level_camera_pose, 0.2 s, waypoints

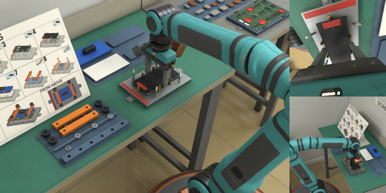R 101 946 1120, 0 100 0, -69 0 72, 74. Camera 984, 4 68 73, 100 -6 0
R525736530500600500431500572074

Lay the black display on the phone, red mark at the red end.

R525738530500600500431500572071
